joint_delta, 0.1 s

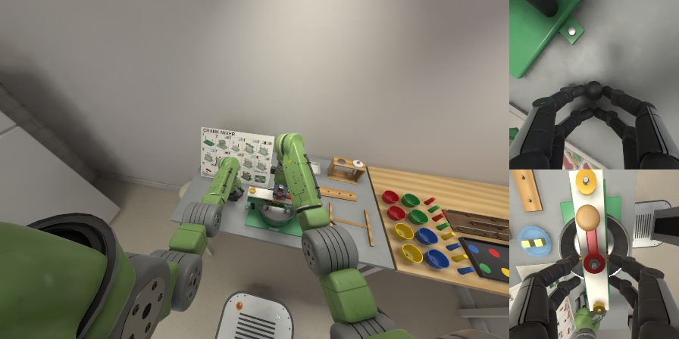R joints -23 8 72 26 129 136 -25, 542 -1 218, 0 0 -100, -100 6 0, 43, tips 18 -30 147, 18 30 147, -18 30 147, -18 -30 147. L joints 5 17 40 24 29 -97 -21, 587 243 16, 0 0 -100, -70 71 0, 22, tips 18 18 147, 18 -20 147, -18 -7 143, -18 7 143. Torso joints 827. Base. Camera 111 18 831, 64 14 -75, 22 -98 0

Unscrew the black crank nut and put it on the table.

R500500500500500500500501t500500500i500501500m500501500r500499500 L500500500500499501500503t500502499i500498500m500498499r500502500 B500500500
